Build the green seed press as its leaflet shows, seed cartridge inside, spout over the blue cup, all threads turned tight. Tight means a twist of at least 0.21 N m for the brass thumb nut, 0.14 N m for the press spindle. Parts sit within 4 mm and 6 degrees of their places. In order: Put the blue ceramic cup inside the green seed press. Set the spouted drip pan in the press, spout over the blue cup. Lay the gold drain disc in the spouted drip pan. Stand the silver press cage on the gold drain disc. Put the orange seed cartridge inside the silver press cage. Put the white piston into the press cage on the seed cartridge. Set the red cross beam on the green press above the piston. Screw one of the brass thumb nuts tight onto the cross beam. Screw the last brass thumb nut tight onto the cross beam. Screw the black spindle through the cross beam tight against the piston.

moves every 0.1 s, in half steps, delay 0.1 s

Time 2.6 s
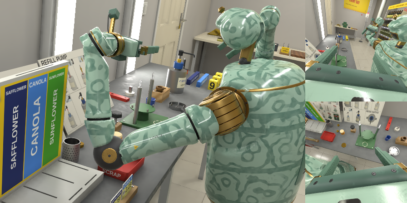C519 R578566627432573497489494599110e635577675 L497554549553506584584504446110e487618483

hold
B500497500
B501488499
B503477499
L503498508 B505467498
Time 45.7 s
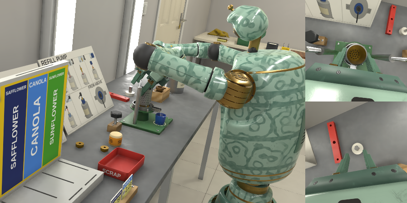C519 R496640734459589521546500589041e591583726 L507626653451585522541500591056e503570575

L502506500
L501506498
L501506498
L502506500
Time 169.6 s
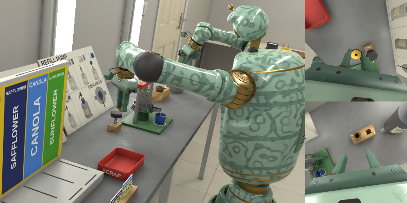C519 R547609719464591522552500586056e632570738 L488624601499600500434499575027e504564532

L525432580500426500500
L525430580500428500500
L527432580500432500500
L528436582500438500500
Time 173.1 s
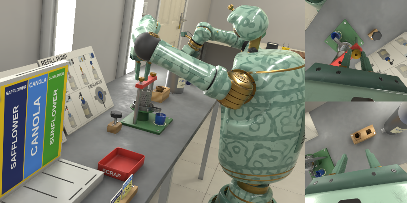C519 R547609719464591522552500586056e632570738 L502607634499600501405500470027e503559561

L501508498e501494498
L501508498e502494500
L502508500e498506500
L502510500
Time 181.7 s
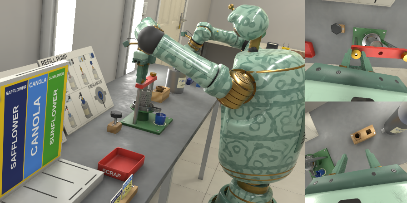C519 R547609719464591522552500586056e632570738 L502608634499600501565500576027e505552561

L502498500500618500500
L502498500500618500500
L502498500501618498500
L502498500500618498500
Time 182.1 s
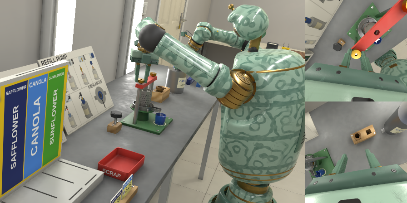C519 R547609719464591522552500586056e632569738 L502608634499600500600501498027e506551561

L502498500500620500500
L504498499500618498500
L504498499500618498500
L504500499500620498500
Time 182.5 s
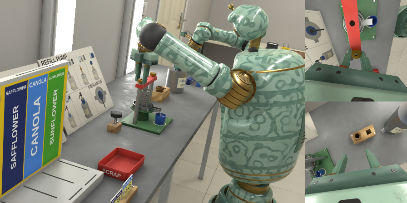C519 R547609719464591522552500586056e632570738 L502608634499600500562501421027e506550561

L504500499500620498500
L504500499500618498500
L504500499500618498500
L504500499500614498500
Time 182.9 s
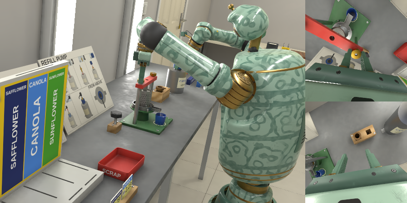C519 R547609719464591522552500586056e632569738 L502608634499600501478500402027e507549561

L504498499500586498500
L504498499500552498510
L504498499500516498500
L504498499500484500500
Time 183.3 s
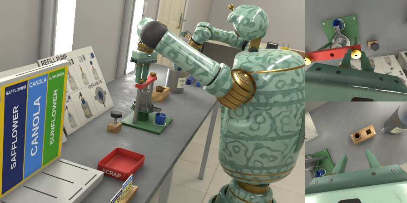C519 R547609719464591522552500586056e632570738 L502608634499600501431500428037e507549561

L500500498500440500500
L500500498500406500500
L500500500500392500500
L502498500500390500500
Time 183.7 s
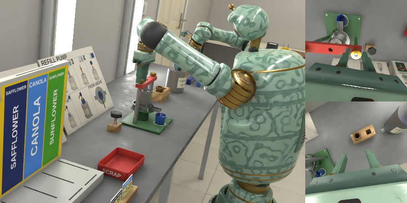C519 R547609719464591522552500586056e632570738 L502608634499600501473500404037e506549561

L501498498500388500500e502496500
L501500498500388500500
L502500500500388500500
L500498500500388500500
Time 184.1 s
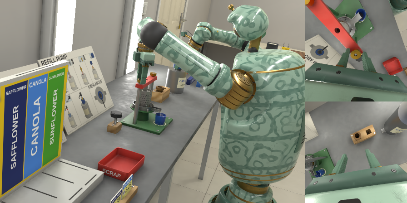C519 R547609719464591522552500586056e632570738 L502608634500600501554501416037e506549561

L500498500500390500500
L500498500500388500500
L502500500499390502500
L502500500499390502500
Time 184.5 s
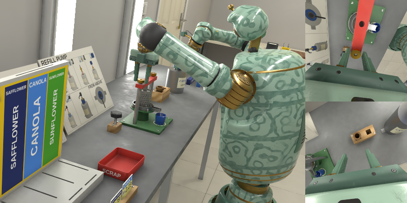C519 R547609719464591522552500586056e632570738 L502608634500600501599500483037e506550561

L502500500500388500500
L500498498500390500500
L500498498500388502500
L502498500500388502500
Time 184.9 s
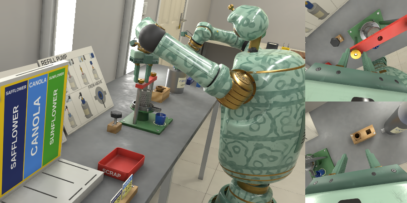C519 R547609719464591522552500586056e632570738 L502608634499600501579500561037e505552561

L502500500500390500500
L500500500500390500500
L500500500500388500500
L502498500500390500500
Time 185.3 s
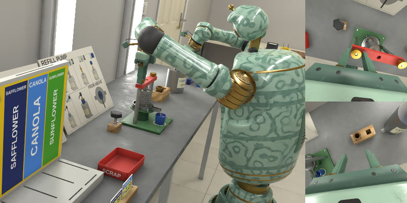C519 R547609719464591522552500586056e632570738 L502608634499600501507499600037e505554561

L502498500500390500500
L502500500500388500500
L501500498498388500500
L500498498498390500500
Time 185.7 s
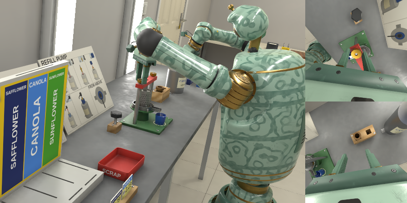C519 R547609719464591522552500586056e632570738 L502608634499600501431499572037e504556561

L500498500500390500500
L500500500500394502500
L502500500500432500500
L502498500500476500500
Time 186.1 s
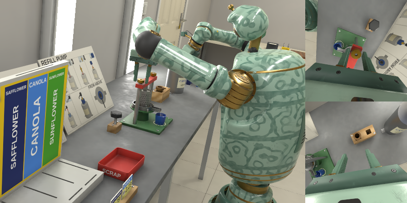C519 R547609719464591522552500586056e632570738 L502608634499600500400499504037e503558561

hold
hold
L502500500500508500484
L502500500500520500500
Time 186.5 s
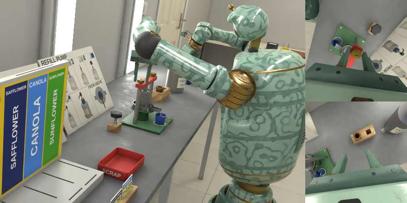C519 R547609719464591522552500586056e632570738 L502608634499600500400499501037e503558561

L502498500500558500500
L502498500500596500500
L501498498500614500500
L501498498500618498500
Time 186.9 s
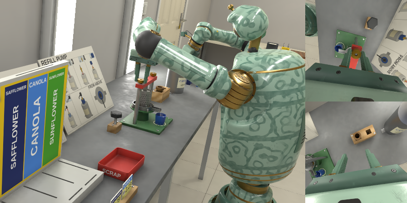C519 R547609719464591522552500586056e632570738 L502608634499600501413499549027e504556561

L502498500500620498490
L502498500500620500500
L502498500500618500500
L502498500500618500500
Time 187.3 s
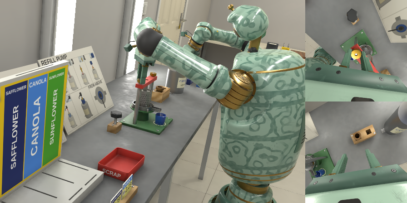C519 R547609719464591522552500586056e632570738 L502608634499600501484499599027e504554561

L502500500500618500500
L502500500500620500500
L502500500500618498500
L502500500500618498500
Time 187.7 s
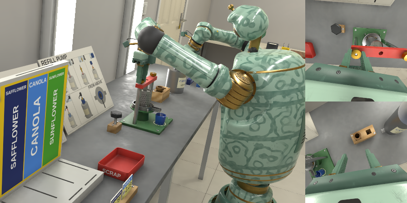C519 R547609719464591522552500586056e632570738 L502608634499600501566500575027e505552561

L502500500500618500500
L502500500502618500500
L502500500500620498500
L502500500500618498500
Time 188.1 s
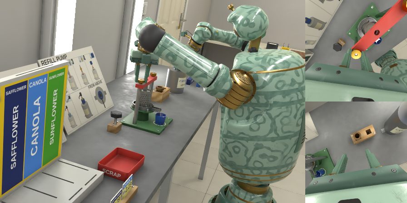C519 R547609719464591522552500586056e632570738 L502608634499600501600501497027e506551561

L504500499500620498500
L504500499500618498500
L504500499500618498500
L504500499500618498500
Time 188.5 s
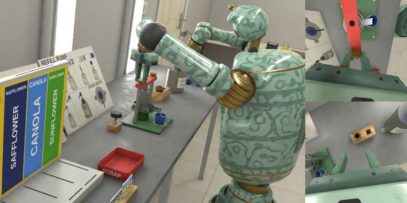C519 R547609719464591522552500586056e632570738 L502609634498600500561501421027e506550561

L504500499500620498500
L504500499500618498500
L504500499500620498500
L504500499500614498500
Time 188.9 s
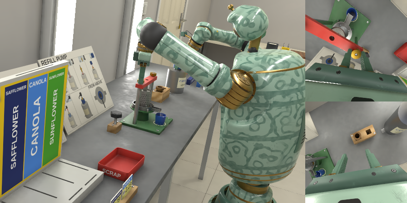C519 R547609719464591522552500586056e632570738 L502609634498600501477501403027e506549561

L504500499498584499500
L504500499498552499510
L504500499500516498500
L501498498500482500500
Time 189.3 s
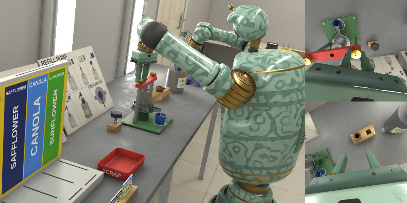C519 R547609719464591522552500586056e632570738 L502609634499600500430500428037e507549561

L500498498500440500500
L500498500500406500500
L500498500500390500500e503494503
L501498498498388500500
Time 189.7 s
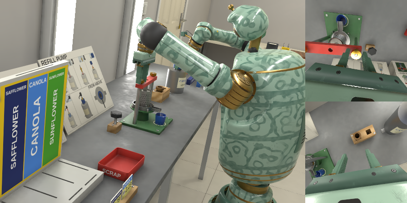C519 R547609719464591522552500586056e632570738 L502609634499600501474500403037e507549561

L502498500500388500500
L502500500500388502500
L500500500500386502500
L500498500500386500500
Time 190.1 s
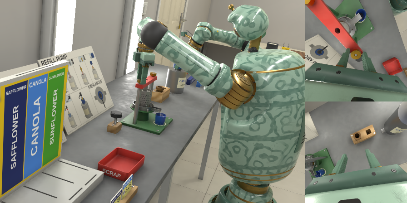C519 R547609719464591522552500586056e632570738 L502609634499600500554501416037e507549561

L500498500500386500500
L501500498500388500500
L501500498500388500500
L502500500500388502500
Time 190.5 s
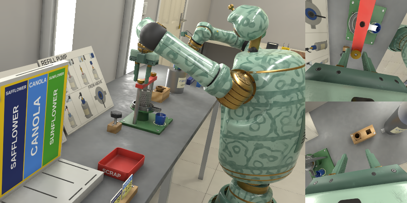C519 R547609719464591522552500586056e632570738 L502609634500600501599500485037e506550561

L500498500500386502500
L502498500500386500500
L500500500500388500500
L500500500500388500500
